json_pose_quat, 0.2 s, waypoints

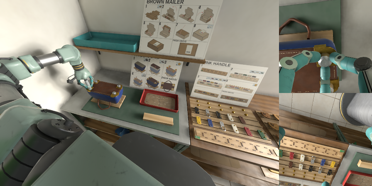R 330 -349 1117, 0 0 -100, 0 100 0, 142, tips 0 -82 147, 71 41 146, -71 41 146. L 336 603 956, 0 0 -100, -63 77 0, 19, tips 0 17 147, 16 -9 147, -14 -9 146. Base. Camera 94 42 1408, 59 35 -72, 50 -86 0
{"right": {"position": [0.330, -0.349, 1.117], "rotation": [0.001, 0.000, 1.000, 0.001], "gripper": 0.142, "thumb": [0.000, -0.082, 0.147], "index": [0.071, 0.041, 0.146], "middle": [-0.071, 0.041, 0.146]}, "left": {"position": [0.336, 0.603, 0.956], "rotation": [0.002, 0.336, -0.942, -0.001], "gripper": 0.019, "thumb": [0.000, 0.017, 0.147], "index": [0.016, -0.009, 0.147], "middle": [-0.014, -0.009, 0.146]}, "base": [0.000, 0.000, 0.000]}

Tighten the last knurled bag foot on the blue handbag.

{"right": {"rotation": [0.002, -0.002, 1.000, 0.003], "gripper": 0.141}, "left": {"position": [0.335, 0.603, 0.957], "rotation": [-0.001, 0.244, -0.970, -0.002], "gripper": 0.004, "thumb": [0.000, 0.002, 0.140], "index": [0.001, 0.004, 0.137], "middle": [0.002, -0.002, 0.137]}, "base": [0.000, 0.001, 0.000]}
